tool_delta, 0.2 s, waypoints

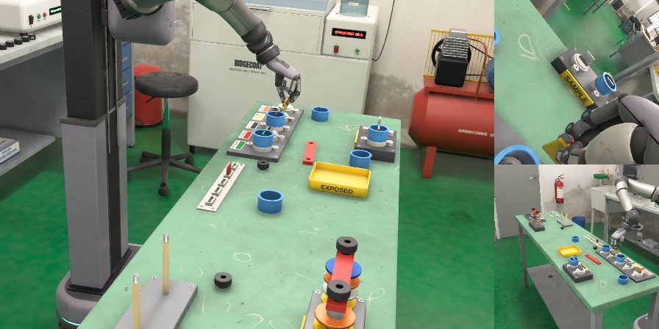R 135 474 1529, 2 100 -1, 97 -3 -24, 0, tips 13 33 104, 20 45 105, 5 45 105, -8 35 48. Base. Camera 576, 3 40 92, 100 -6 0

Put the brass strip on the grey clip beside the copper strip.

R575480507499501500500t502516494i498492496m500491495r500501499
